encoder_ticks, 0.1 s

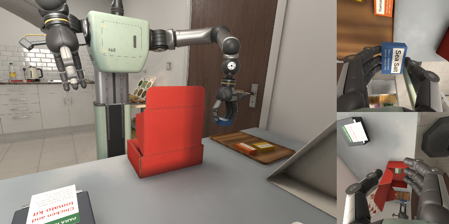R joints 125 59 -116 122 -70 10 -23, 503 -254 1104, 22 16 -96, -97 8 -21, 45, tips 0 -32 144, 23 31 146, 0 31 146, -23 31 146. L joints 103 53 -121 98 -66 8 -139, 522 334 939, -1 -7 -100, -5 -100 7, 44, tips 0 31 145, 23 -30 147, 0 -30 147, -23 -30 147. Torso joints 798. Base. Camera 1074 -290 1146, -83 50 -22, 51 86 3
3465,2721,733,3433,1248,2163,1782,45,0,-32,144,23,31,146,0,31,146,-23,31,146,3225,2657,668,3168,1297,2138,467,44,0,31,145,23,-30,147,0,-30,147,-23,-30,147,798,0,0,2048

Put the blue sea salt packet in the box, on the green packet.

3461,2720,732,3433,1251,2159,1782,46,0,-32,145,23,31,146,0,31,146,-23,31,146,3235,2650,664,3170,1293,2147,475,29,0,21,143,23,-24,146,0,-24,146,-23,-24,146,800,0,0,2048
